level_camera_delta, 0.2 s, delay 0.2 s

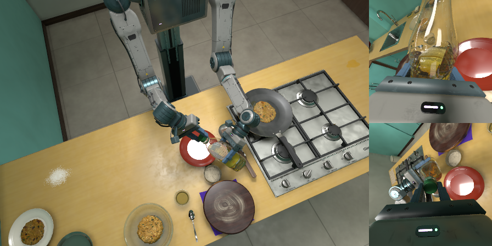R 36 901 339, 66 72 -19, -75 64 -17, 35. L 126 1018 294, -59 51 -62, -33 54 77, 79. Camera 1167, -4 91 41, 100 4 0

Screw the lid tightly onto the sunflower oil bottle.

R502502499496503500465 L500498501499500499490
